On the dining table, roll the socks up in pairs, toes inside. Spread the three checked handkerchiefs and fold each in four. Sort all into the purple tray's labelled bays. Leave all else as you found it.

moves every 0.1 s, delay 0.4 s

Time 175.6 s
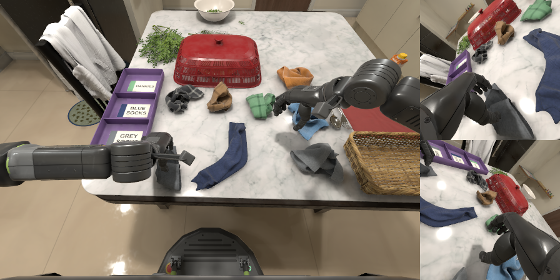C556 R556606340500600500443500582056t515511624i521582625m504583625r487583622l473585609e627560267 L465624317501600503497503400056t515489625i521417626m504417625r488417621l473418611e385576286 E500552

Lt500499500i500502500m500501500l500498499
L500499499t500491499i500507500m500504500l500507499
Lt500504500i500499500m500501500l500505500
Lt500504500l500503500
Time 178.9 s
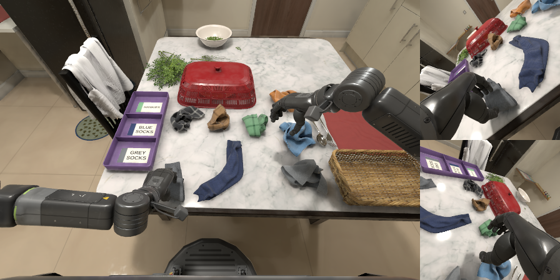C552 R556607348500600500443500582056t515511624i521582625m504583625r487583622l473585609e622574272 L465646311503599515483516403034t516476624i521428625m504426625r488428621l472426609e381585279 E500552

L500512499t500493499i500504500m500503500l500501500
L500511500502500499500t500501500i500501500m500502500
L499508499502500499500t500499500i500501500r500506500l500506500
L499504499503500499500t500503501r500501500l500501500
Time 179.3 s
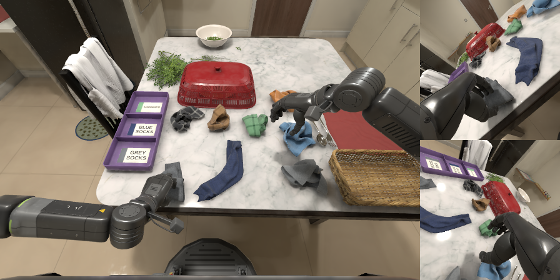C552 R556607348500600500443500582056t515511624i521582625m504583625r487583622l473585609e622574272 L464649309504598521479521404032t515476624i521430625m504428625r488429621l472427609e380587275 E500552

L500501499504500499500t500499500i500501500r500504500l500504500
L500500500505500499500t501490498i500506499m500503500r500503500l500503500
L500500501505500499500t500498500i500503500
L500499501505500499500t499498501i500504501m500504501r500502500l500502500
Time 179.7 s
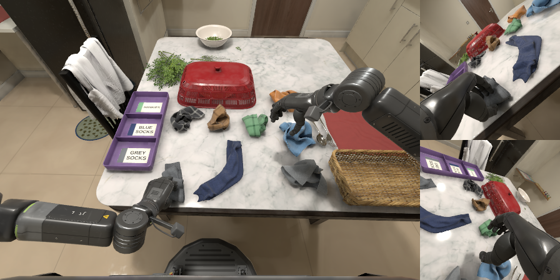C552 R556607348500600500443500582056t515511624i521582625m504583625r487583622l473585609e622574272 L464654309506597525480525405028t515474624i521432625m504430625r488432622l472430609e381589274 E500552

L500499501505500499500t499500501i500503500m500504500r500503500l500503500
L500499501506500499500t500498500i500504500m500505500r500503500
L500499502505500499500t500496500i500504500m500505500r500504500l501504500
L500500502m500505500
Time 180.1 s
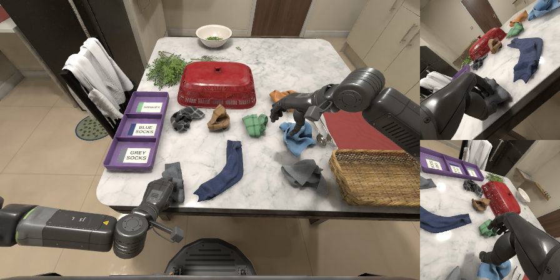C552 R556607348500600500443500582056t515511624i521582625m504583625r487583622l473585609e622574272 L464654309507595531480532407021t515470624i521435625m504433625r488435622l472433609e381591273 E500552

L500499504498500500500t500492498i500505499m500502499r500505500l500505500
L500499504495500501500t502480493i499511496m500506498r500506500l500505500
R500499500 L500499504494500501500t503471487i499516493m500508496l500505500
L501499505494500501500t503474488i499515494m500508497
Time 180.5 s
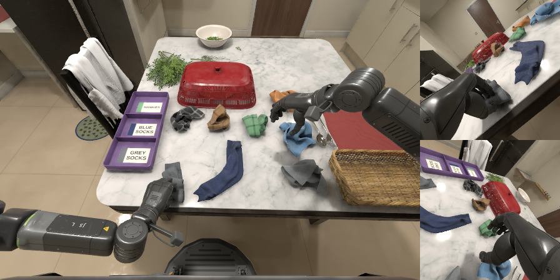C552 R556607348500600500443500582056t515511624i521582625m504583625r487583622l473585609e622574272 L465653310508592537481538410013t515467624i521440626m504438626r488439622l473438609e381592272 E500552

L501499505495500501500i499516493
L501499503496500501500i499517493r500501500
L500499501t503477489i500517494m500506498r500502500l500501500
Lt503478490i500516494
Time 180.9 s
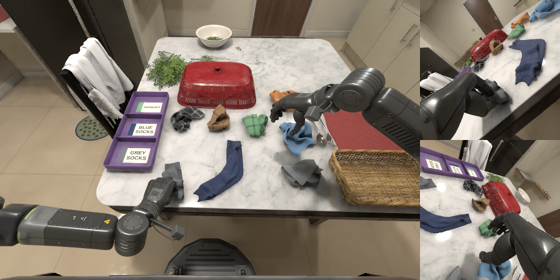C552 R556607348500600500443500582056t515511624i521582625m504583625r487583622l473585609e622574272 L465653312507595531480532407002t516459622i521442625m504442624r488445622l472443609e381591273 E500552

Lt502480491i500516494l500502500
Lt502482493i499515495r500501500
Lt502478490i499517494m501506498
Lt503474487i498519492m501508497r500501500l500501500
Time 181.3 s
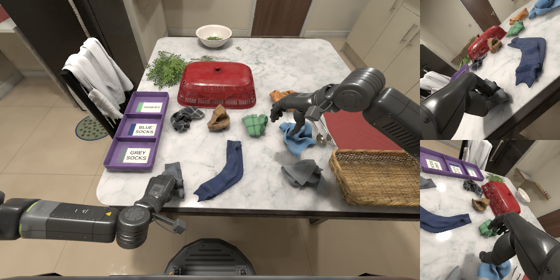C552 R556607348500600500443500582056t515511624i521582625m504583625r487583622l473585609e622574272 L465653313506596527480528406001t516459622i521442625m504443624r488447622l472444609e381590275 E500552

Lt503473487i499520492r500501500
hold
Lr500501500l500501500
Lt502472486m500508497r500501500
Lr500501500l500501500
Lm500509496r500501500
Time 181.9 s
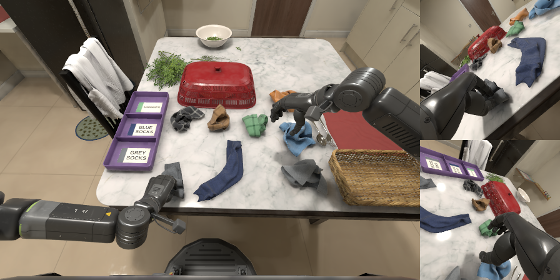C552 R556607348500600500443500582056t515511624i521582625m504583625r487583622l473585609e622574272 L465653313506596527480528406001t517459623i522442626m504444624r488448622l472446609e381590275 E500552

Li495520492r500501500l500501500
L500498502497499501500e500496507
L500493505490498502500m501509496r500501500e502490514
L500490508485497503500t503472486i491516493r500501500l500501500e503486518
L500489509483497503500e504484519
L500490509483497503500m501510496r500501500e505485519
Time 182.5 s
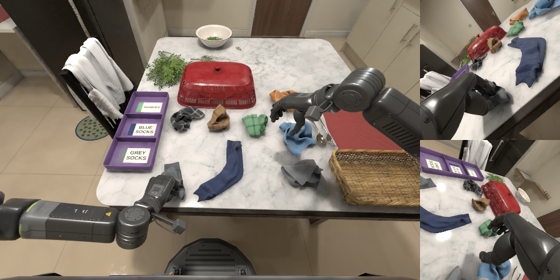C552 R556607348500600500443500582056t515511624i521582625m504583625r487583622l473585609e622574272 L465653313506596527480527406000t517459623i528445626m503444625r488450622l472448609e381589276 E500552

L500491509483497503500i497518491e506485519
L500492510483497503500i498519491
L499492510482496502500
L498493510481495501500
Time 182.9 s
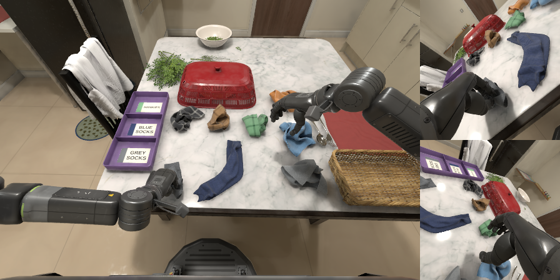C552 R556607348500600500443500582056t515511624i521582625m504583625r487583622l473585609e622574272 L465650315501600507483507402000t511456622i522445626m503443626r488451622l472449609e383583283 E500552

L499494510481495501500
L499495511481495501500i497518492
L499495512481495502500
L499496512481496501500
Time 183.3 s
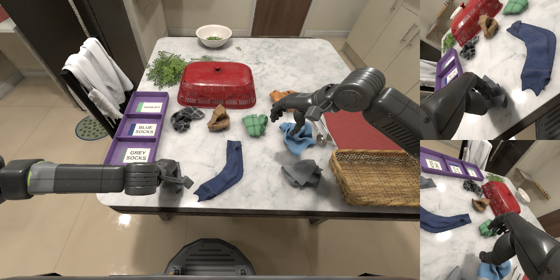C552 R556607348500600500443500582056t515511624i521582625m504583625r487583622l473585609e622574272 L465647318498598482488482402000t511456622i523446626m503442626r488451622l472449609e386578290 E500552

L499498512481496501500e514494515
L498499511485495501500
L498499511490493500500
L497501511494493500500
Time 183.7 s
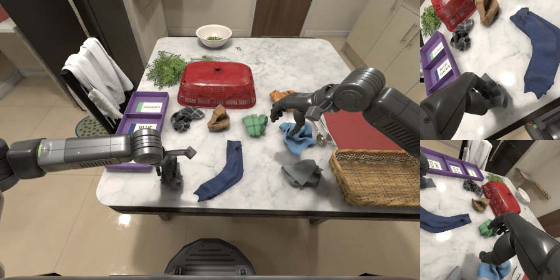C552 R556607348500600500443500582056t515511624i521582625m504583625r487583622l473585609e622574272 L464645322498590456496456410000t511456622i522446626m503442626r488451622l472449609e391575296 E500552

L496502513495493500500
L497501510497494500500
L498500505
L499500500500499500500
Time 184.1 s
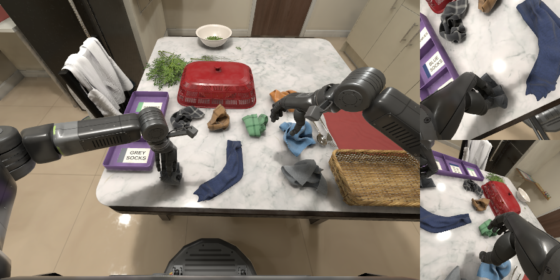C553 R556607348500600500443500582056t515511624i521582625m504583625r487583622l473585609e622574272 L464644326502579439503439421000t511456622i521446626m503442626r488451622l472449609e395574299 E500552

hold
hold
hold
hold
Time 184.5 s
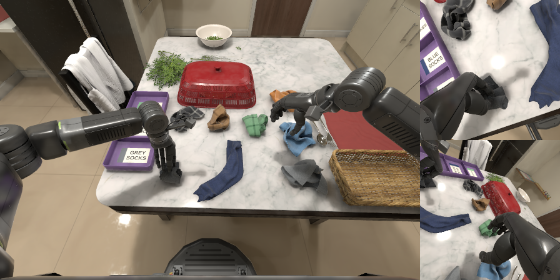C553 R556607348500600500443500582056t515511624i521582625m504583625r487583622l473585609e622574272 L463645330506577436508436423000t511456622i521446626m503442626r488451622l472449609e396574300 E500552

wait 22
L499499500
L498500504499499500500
L497500509498497500500
L497501511497496500500
L497502510497497499500
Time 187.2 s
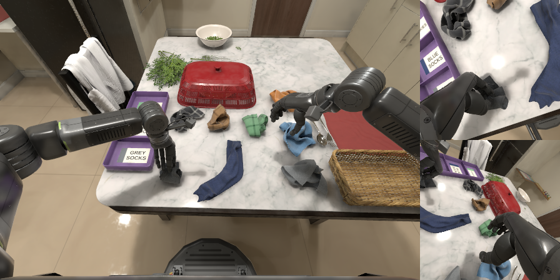C553 R556607348500600500443500582056t515511624i521582625m504583625r487583622l473585609e622574272 L463645330506577436508436423000t511456622i521446626m503442626r488451622l472449609e396574300 E500552

L497503509499497500500
L497504509502497500500
L497505508503498501500
L498506506503498500500t508474487
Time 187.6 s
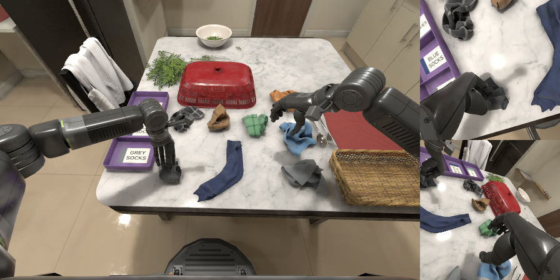C553 R556607348500600500443500582056t515511624i521582625m504583625r487583622l473585609e622574272 L463645333509575435510434425000t511456622i521446626m503442626r488451622l472449609e397575301 E500552

L498506505505498501500t507481492i498514494m501509496r500498500l500498500
L498505504507499501500t505496499i499504498m501504498r500494500l500495500
L499504502508500502500t505508502i500496499m501499499r500493500l500491500
L499503501508500501500i500498499m501501499r500493500l500495500
